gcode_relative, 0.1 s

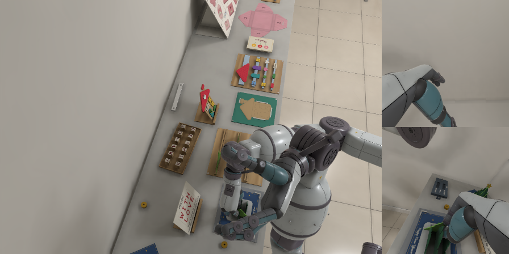R 791 119 60, -22 -1 -98, 3 100 -1, 0, tips 21 43 153, 26 62 154, 9 56 78. L 785 331 736, 80 46 39, 36 -89 30, 119, tips 21 14 152, 30 -130 154, 6 -130 154. Base. Camera 734 575 1314, 26 -49 -83, -90 -44 -2

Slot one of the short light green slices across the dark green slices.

T1 G91 G1 X0.0 Y0.0 Z0.0 A0.0 B0.0 C0.0 S3.7
T1 M100 (thumb) 0.1 -3.1 0.5
T1 M100 (index) -0.6 5.3 0.3
T1 M100 (middle) 0.0 -0.5 3.6
